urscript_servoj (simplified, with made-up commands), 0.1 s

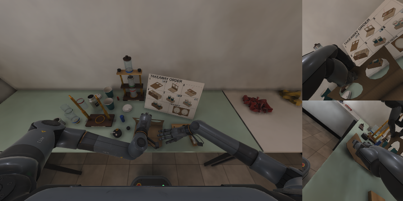R joints 7 54 -42 107 92 -48 -72, 388 -148 814, 1 19 -98, 3 98 19, 27, tips 58 103 74, 33 143 97, 6 151 103, -22 144 98. L joints 46 44 -102 114 -37 -82 110, 468 20 954, 59 -2 -81, -79 17 -59, 0, tips 16 -41 123, 24 -54 124, 6 -53 124, -14 -42 57. Torso joints 775. Base. Head 0 49. Camera 127 0 1528, 66 0 -75, 0 -100 0
right: servoj([0.1236, 0.9459, -0.7279, 1.8601, 1.6054, -0.8451, -1.2488])
right: rq_move(183)
right: set_thumb([0.058, 0.103, 0.074])
right: set_index([0.033, 0.143, 0.097])
right: set_middle([0.006, 0.151, 0.103])
right: set_ring([-0.022, 0.144, 0.098])
left: servoj([0.8040, 0.7766, -1.7828, 1.9912, -0.6421, -1.4279, 1.9261])
left: rq_move(255)
left: set_thumb([0.016, -0.041, 0.123])
left: set_index([0.024, -0.054, 0.124])
left: set_middle([0.006, -0.053, 0.124])
left: set_ring([-0.014, -0.042, 0.057])
set_torso([0.775])
set_base([0.000, 0.000, 0.0000])
set_head([-0.0006, 0.8513])

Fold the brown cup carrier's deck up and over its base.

right: servoj([0.1749, 0.8999, -0.7287, 1.7642, 1.6345, -0.8782, -1.2911])
right: rq_move(181)
right: set_thumb([0.059, 0.103, 0.074])
right: set_index([0.033, 0.143, 0.096])
right: set_middle([0.006, 0.153, 0.102])
left: servoj([0.7776, 0.7269, -1.8168, 1.8776, -0.7229, -1.4301, 1.9949])
left: set_thumb([0.020, -0.064, 0.112])
left: set_index([0.023, -0.041, 0.118])
left: set_middle([0.006, -0.043, 0.118])
left: set_ring([-0.013, -0.042, 0.057])
set_torso([0.774])
set_base([0.000, 0.000, 0.0007])
